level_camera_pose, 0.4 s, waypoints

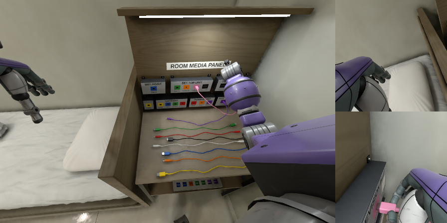R 404 385 567, 10 86 50, 99 -7 -7, 4, tips 16 34 106, 18 60 110, 6 45 63, -10 44 55. L -321 190 217, 0 100 0, 45 0 -89, 96, tips 15 12 123, 21 -106 124, 4 -106 125, -13 -107 122. Base. Head -27 46. Camera 1377, 0 72 70, 100 0 0
R601596392510586550599493493004t500500500i500500500m500500500r500500500 L420547304500600500545500411096t500500500i500500500m500500500r500500500 B500500500 E500500

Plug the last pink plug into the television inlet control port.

R601596394510586550599493493000t507528480i507470475
